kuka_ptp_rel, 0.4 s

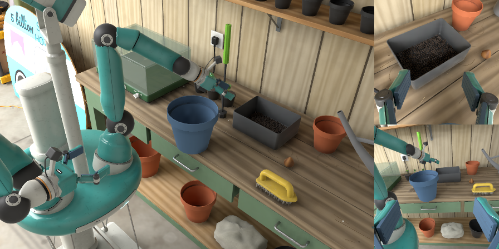R joints 8 6 105 63 94 72, 383 -103 1268, -10 99 -7, 99 9 -8, 96. L joints 54 -24 131 95 -3 75, 283 579 1131, 51 66 -56, 80 -60 3, 72. Torso joints 537. Camera 1077 -462 1938, -56 57 -60, 71 70 0

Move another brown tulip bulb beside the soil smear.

R: PTP_REL {A1 0.08, A2 -0.06, A3 0.04, A4 -0.01, A5 0.08, A6 -0.04}
L: PTP_REL {A1 -19.22, A2 15.50, A3 -12.03, A4 4.79, A5 -24.39, A6 2.24}
